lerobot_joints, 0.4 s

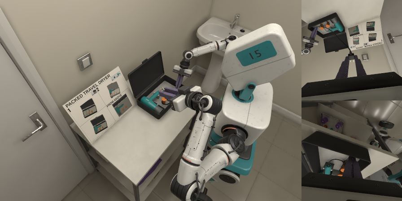R joints 100 65 -114 103 121 -59 -65, 443 -221 41, 0 52 -85, -100 1 0, 3. L joints 113 65 -46 126 98 -90 43, 401 195 453, 77 -37 -51, 44 90 0, 23. Torso joints 313. Base. Camera 220 748 1106, 26 -57 -78, -90 -43 2
{"right_j1.pos": 100.5, "right_j2.pos": 64.7, "right_j3.pos": -113.7, "right_j4.pos": 102.5, "right_j5.pos": 120.7, "right_j6.pos": -58.5, "right_j7.pos": -64.8, "right_grip.pos": 3, "left_j1.pos": 112.8, "left_j2.pos": 64.6, "left_j3.pos": -46.5, "left_j4.pos": 126.1, "left_j5.pos": 98.1, "left_j6.pos": -89.7, "left_j7.pos": 43.4, "left_grip.pos": 18, "t1.pos": 313.5, "forward.pos": 0.0, "left.pos": 0.0, "turn_left.pos": 0.0}

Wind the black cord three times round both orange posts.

{"right_j1.pos": 105.8, "right_j2.pos": 67.8, "right_j3.pos": -118.7, "right_j4.pos": 115.7, "right_j5.pos": 108.1, "right_j6.pos": -51.3, "right_j7.pos": -40.3, "right_grip.pos": 0, "left_j1.pos": 112.6, "left_j2.pos": 64.8, "left_j3.pos": -46.5, "left_j4.pos": 126.4, "left_j5.pos": 98.1, "left_j6.pos": -89.5, "left_j7.pos": 43.5, "left_grip.pos": 0, "t1.pos": 315.2, "forward.pos": 0.0, "left.pos": 0.0, "turn_left.pos": 0.0}
